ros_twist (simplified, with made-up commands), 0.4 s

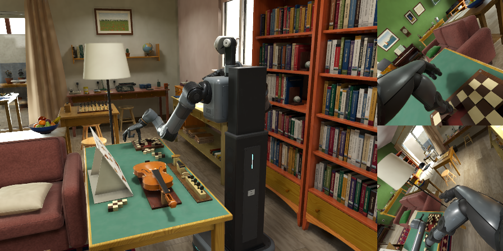R 519 -131 461, -11 94 -32, 95 0 -30, 96, tips 17 -13 122, 29 106 124, 6 107 125, -18 107 121. L 595 442 60, 4 15 -99, -28 -95 -15, 81, tips 17 2 124, 28 -95 125, 6 -96 125, -13 -40 67. Camera -1362 962 661, 87 -43 -25, -45 -89 -2

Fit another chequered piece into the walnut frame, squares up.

right_twist: {linear: {x: 0.000, y: 0.000, z: 0.000}, angular: {x: 0.00, y: 0.00, z: 0.00}}
right_gripper: {position: 0.096}
right_thumb: {thumb_x: 0.000, thumb_y: 0.000, thumb_z: 0.000}
right_index: {index_x: 0.000, index_y: 0.000, index_z: 0.000}
right_middle: {middle_x: 0.000, middle_y: 0.000, middle_z: 0.000}
right_ring: {ring_x: 0.000, ring_y: 0.000, ring_z: 0.000}
left_twist: {linear: {x: -0.068, y: -0.022, z: 0.007}, angular: {x: -0.09, y: 0.04, z: -1.41}}
left_gripper: {position: 0.081}
left_thumb: {thumb_x: -0.002, thumb_y: 0.000, thumb_z: 0.000}
left_index: {index_x: 0.000, index_y: 0.000, index_z: 0.000}
left_middle: {middle_x: 0.000, middle_y: 0.000, middle_z: 0.000}
left_ring: {ring_x: 0.000, ring_y: 0.000, ring_z: 0.000}
